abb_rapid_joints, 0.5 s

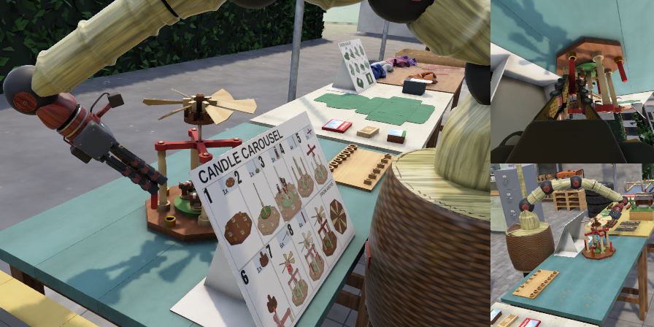R joints -8 57 20 47 -19 97 -22, 651 -4 137, -58 -41 -70, 57 -82 0, 12. Torso joints 314. Base. Camera 352 740 500, 13 -92 -38, -99 -16 5
MoveAbsJ [-7.8,57.2,19.7,47.2,-19.1,96.9,-22.2], vmax, fine, tool0;
g_MoveTo 12.1;
Set_torso [314.3];
Set_base [0.0,0.0,0.0];

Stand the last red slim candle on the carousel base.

MoveAbsJ [-7.7,56.3,22.4,50.5,-23.1,93.9,-23.1], vmax, fine, tool0;
g_MoveTo 0.2;
Set_base [0.1,0.1,0.0];
